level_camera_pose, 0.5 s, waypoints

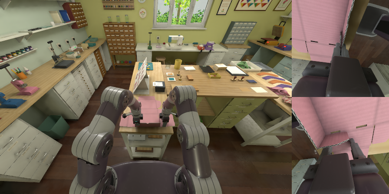R 156 754 458, 0 100 0, 2 0 100, 60. L -69 713 421, 0 100 0, 1 0 -100, 7. Base. Camera 769, 0 70 72, 100 0 0
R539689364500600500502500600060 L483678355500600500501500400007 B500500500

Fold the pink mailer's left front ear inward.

R539687364500600500502500600060 L478678358500600499501499400040
